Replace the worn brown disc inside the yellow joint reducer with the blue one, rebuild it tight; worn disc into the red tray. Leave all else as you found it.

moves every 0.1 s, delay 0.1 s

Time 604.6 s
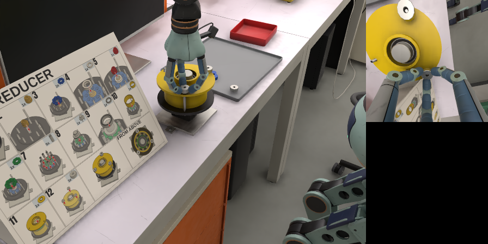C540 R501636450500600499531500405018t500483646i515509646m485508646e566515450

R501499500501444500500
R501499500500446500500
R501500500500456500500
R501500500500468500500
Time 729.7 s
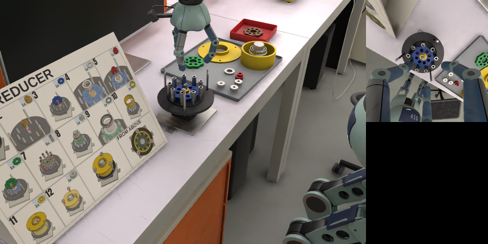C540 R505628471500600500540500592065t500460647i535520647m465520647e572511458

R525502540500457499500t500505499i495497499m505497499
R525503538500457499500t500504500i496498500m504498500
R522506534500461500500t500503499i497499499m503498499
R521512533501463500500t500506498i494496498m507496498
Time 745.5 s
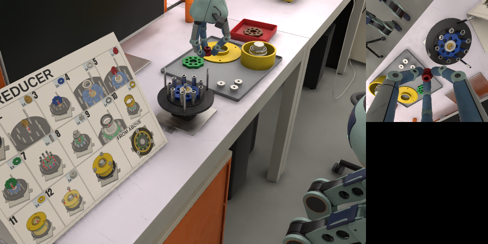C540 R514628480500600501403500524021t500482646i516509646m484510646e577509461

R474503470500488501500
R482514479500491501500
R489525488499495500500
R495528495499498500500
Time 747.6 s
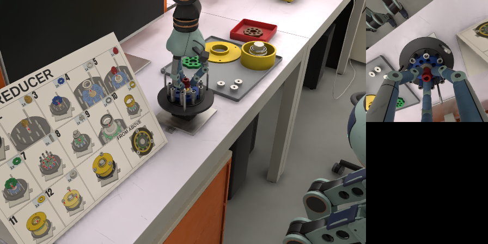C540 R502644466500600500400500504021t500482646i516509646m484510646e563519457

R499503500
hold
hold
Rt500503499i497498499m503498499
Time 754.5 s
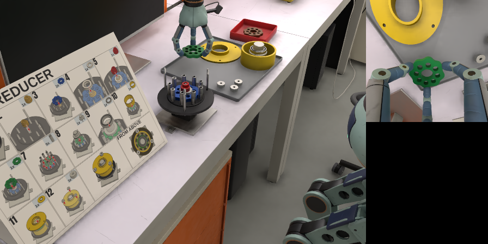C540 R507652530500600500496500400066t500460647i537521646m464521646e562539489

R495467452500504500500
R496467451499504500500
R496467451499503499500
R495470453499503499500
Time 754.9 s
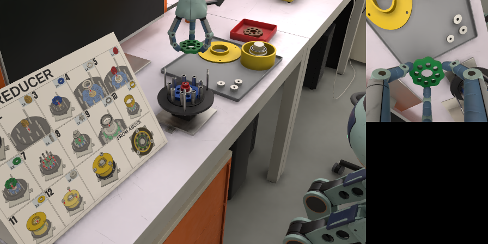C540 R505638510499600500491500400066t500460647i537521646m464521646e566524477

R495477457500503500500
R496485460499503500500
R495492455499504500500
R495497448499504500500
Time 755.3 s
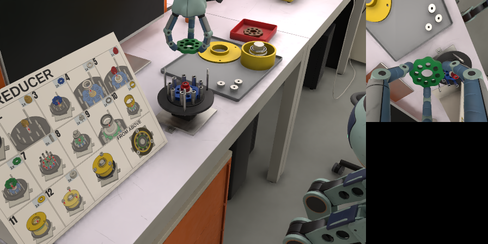C540 R503629490500600500486500401066t500460647i537521646m464521646e570516467

R495499449500503500500
R495501456500503500500
R497513467499503499500
R498524478
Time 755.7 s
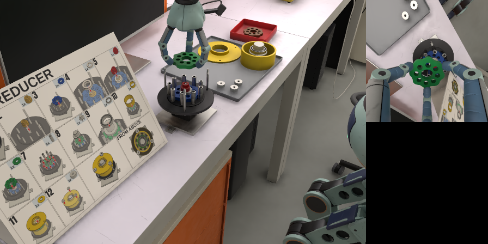C540 R502629470500600501481501402066t500460647i537521646m464521646e570513458

R498526490
R500522497
R501513500i490493498m510493497
hold
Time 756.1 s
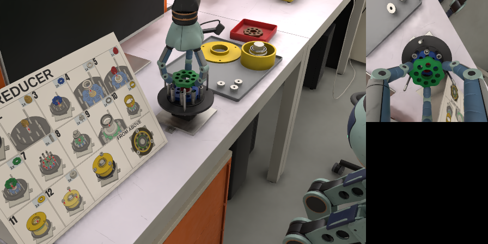C540 R501639466501600500480500402066t500460647i537521646m464521646e565517457

R500500500500500501500
hold
hold
R499501500
R499502500500501500500
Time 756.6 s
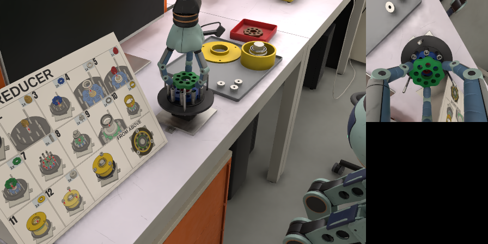C540 R501640466500600500480500402066t500460647i537521646m464521646e564517457

R499503499
R500503500
R500504500
R500504500
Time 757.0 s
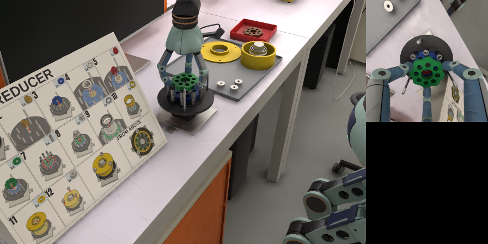C540 R501641466500600500479500402066t500460647i537521646m464521646e564518457

hold
hold
hold
R500501500
hold
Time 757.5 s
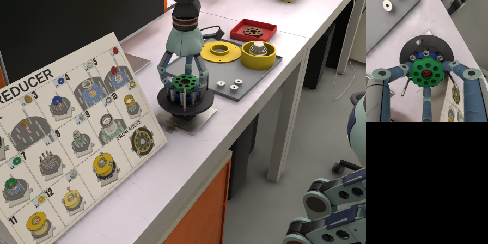C540 R501642466500600500479500402066t500460647i537521646m464521646e563519457

R500502500
R500503500
R500504500
R500504500i489493498m509492498
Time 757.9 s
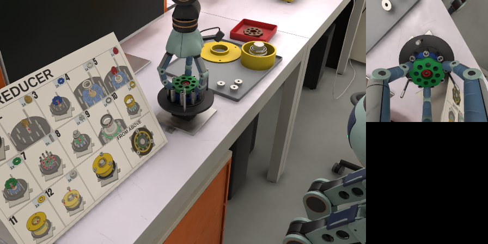C540 R501643466500600500479500402066t500460647i537521646m464521646e563519457

hold
hold
R500500500
hold
hold
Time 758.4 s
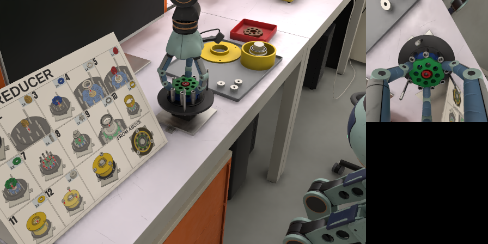C540 R501644466500600500479500402066t500460647i537521646m464520646e562520457

R500504500500499500500
R500507499
hold
hold
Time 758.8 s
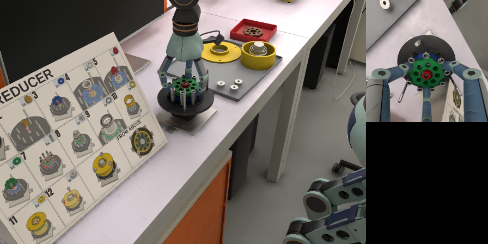C540 R501645466500600500480500402066t500460647i537521646m464520646e561520457

R500500500
hold
Rt500507499i492495499m507495499
Rt500502500i497498500m503498500
Rt500499500i501501500m499500500
Rt500497500i503502500m497501500
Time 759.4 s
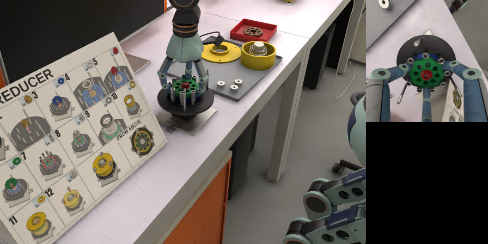C540 R501646465500600500480500402067t500459647i537521646m464520646e561521457

Rt500495500i504503500m496502500
Rt500489500i508505500m492505500
Rt500489499m494504500
Ri503502500m496503500
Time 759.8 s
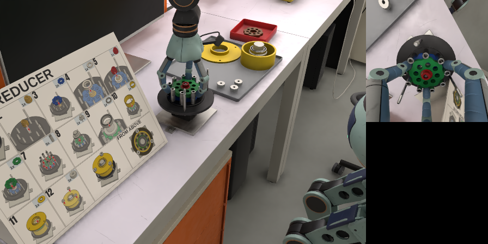C540 R501646465500600500480500402077t500454647i541523647m460522647e561521457

Rt500499500
Rt500502500
R500498500
R500488500
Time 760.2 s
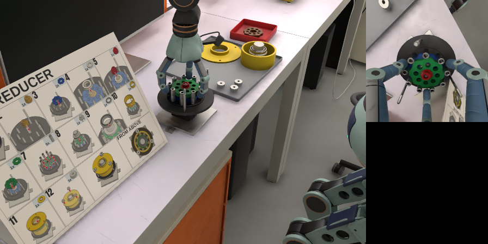C540 R501646465500600500480500402087t500448646i545526647m456525647e561521457

R500477500
R500470500
R500470500
R500481500
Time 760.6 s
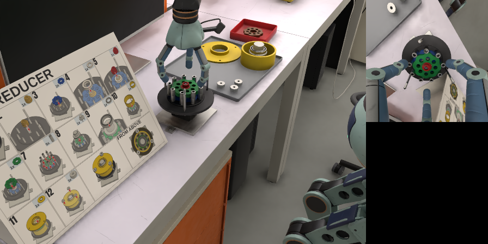C540 R501636465500600500480500402086t500449646i545526647m456525647e565516456

hold
hold
hold
R504491504500502500500t500506500i495497500m505497500
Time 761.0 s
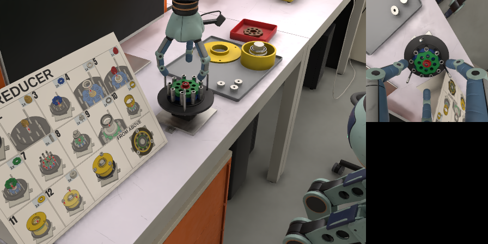C540 R501632465500600500480500402086t500449646i545526647m456525647e568514456

R508484510500505500500t500512500i490494500m511494500
R515488519500510500500t500512500i490494500
R522497528500515500500t500512500i490494500m511494500
R530501537500520500500t500501500i498499500m502499500
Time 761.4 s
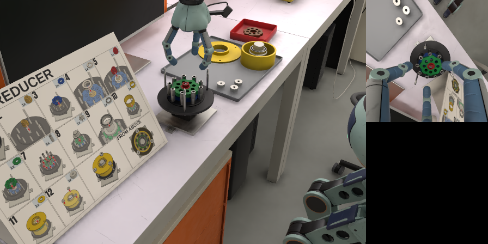C540 R506628471499600500469500405065t500460646i536521647m465520647e572511457

R535502542500523499500t500505499i493496498m507496498
R537503544500524499500t500500501i499500500m501500500
R537505545500524500500t500505500i495497499m505497499
R537506546500524500500i498499501m501499501
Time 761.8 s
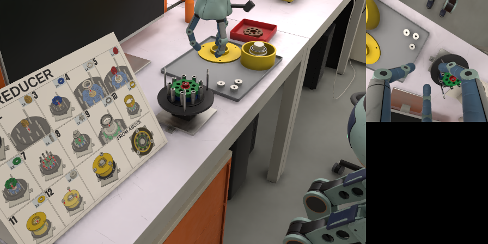C540 R521629490500600500439499421055t500464646i531518646m470517646e579508463

R537506546501525499500i497498500m503498500
R537506546501525499500t500505499i493496499m507496499
R538506546500525500500t500502500i498499500m502499500
R539507547500525500500t500500501i501501500m499501500
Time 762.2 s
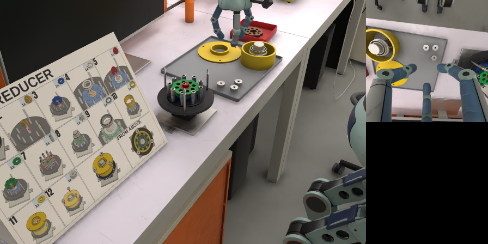C540 R537632510500600499414499449045t500469646i526515646m474514646e584507471

R538507546501525499500t500498501i503502501
R537507545501525499500m497502501
R534507542501523499500
R529509536501519499500
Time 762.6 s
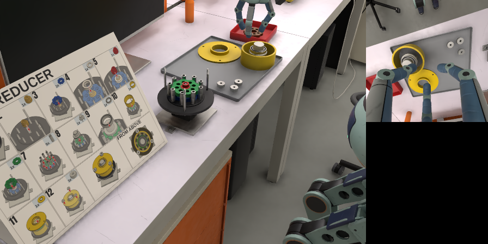C540 R553635530499600499401499484049t500467647i528516647m472516646e589509481

R523513528501515500500
R514518517501510500500
R506519508
R501512502
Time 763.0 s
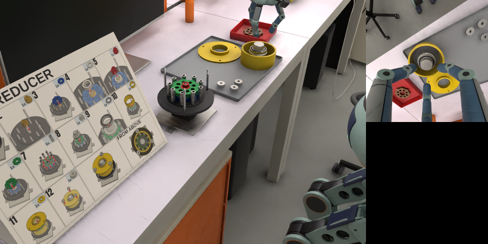C540 R561641541500600500400500504050t500467647i528517647m471517647e590514489

R500504500500500500500
hold
hold
R499511500
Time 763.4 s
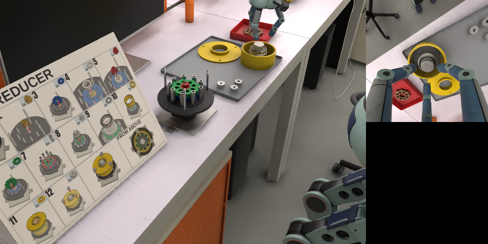C540 R561643541500600500400500504050t500467647i528517647m471517647e590515491

R498522500
R499524500
R500519500
R500511500
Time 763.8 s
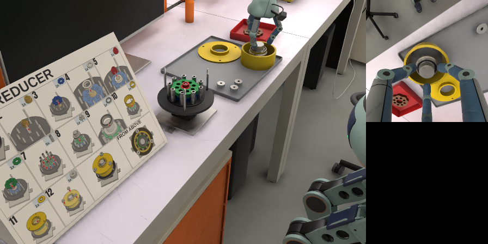C540 R561651541500600500400500504050t500467647i528517647m471517647e587519494

hold
R500501500
hold
hold
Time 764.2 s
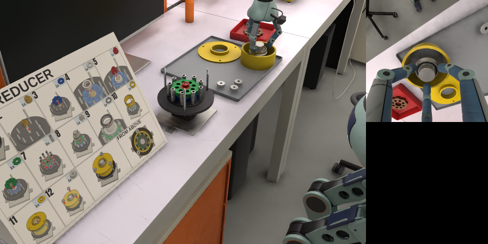C540 R561653541500600500400500504050t500467647i528517647m471517647e586521495

hold
Rt500506500i496497500m505497500
hold
Ri496497500m505497500
Rt500506500i495498500m505497500
Rt500505500i495498500m505497500
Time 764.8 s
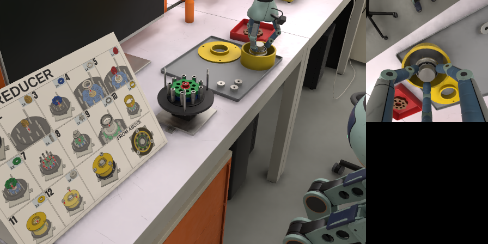C540 R561653541500600500400500504040t500473647i525514647m475514647e586521495

Rt500506500i495498500m505497500
Rt500500499i496497500m505497500
Rt500503499i498498499m503498499
Rt500507497i492495496m508496496
Rt500512496i487493494m513493494
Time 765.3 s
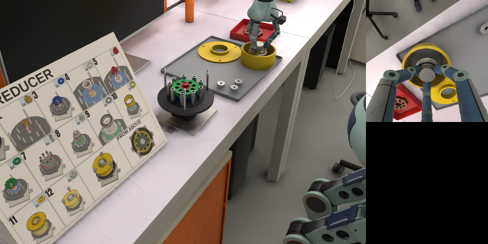C540 R561653541500600500400500504031t500477647i521512647m480511647e586521495

Rt500513495i486492493m514492493
Rt500512495
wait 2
R500486500
R500472500
R499462499
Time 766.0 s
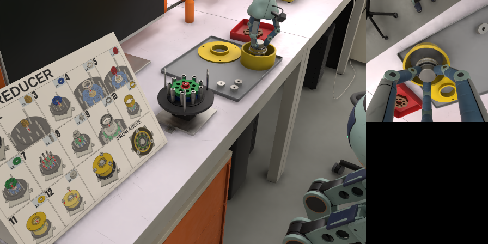C540 R561650541500600500400500504030t500478646i520512646m481511647e587520495

R498458496
R491462488
R482470478
R473478468
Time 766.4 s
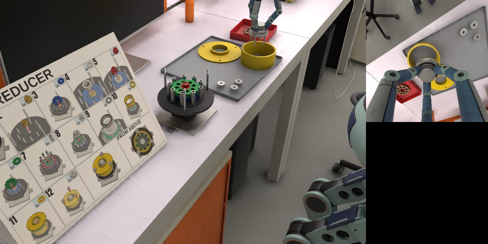C540 R558633537499600500400499504030t500478646i520512646m480511647e591511486

R467482460
R464483456
R463483454
R462483453
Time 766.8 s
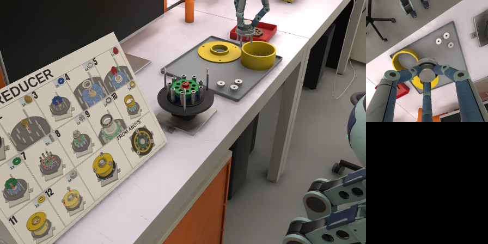C540 R544626520500600500400500504030t500478646i520512646m481511647e590506475

R461482452
R461483453
R462484453
R461486453
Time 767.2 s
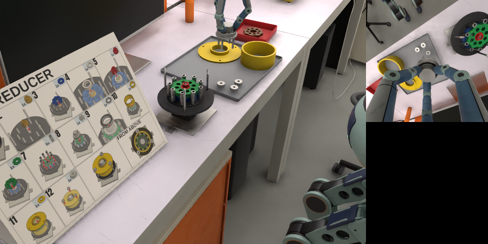C540 R526617496500600501400500504030t500478646i520512646m481511647e587503463

R461489452
R461493453
R463497455
R468502461
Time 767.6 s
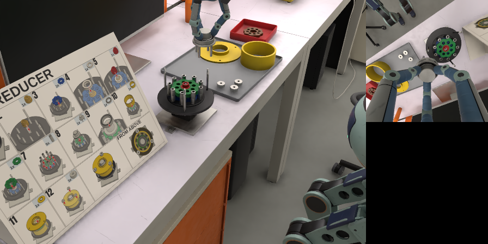C540 R509614476500600501400500504030t500478646i520512646m481511647e581505457

R475508469
R484519481
R492529492
R497530498
